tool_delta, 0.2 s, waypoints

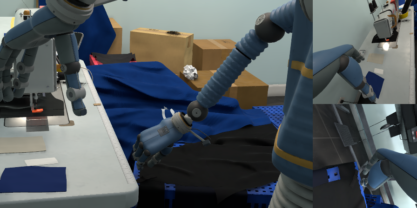R -4 905 1921, -29 85 45, -85 -1 -53, 9, tips 26 50 198, 29 99 201, 11 70 117, -19 65 104. L -224 352 1063, 0 100 0, 85 0 -52, 154, tips 26 17 196, 37 -167 198, 7 -168 200, -22 -169 194. Camera 1297, 1 32 95, 100 -4 0

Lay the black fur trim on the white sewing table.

R508498515494496492511t500493499i499508499m500501503r500500503 L500500500
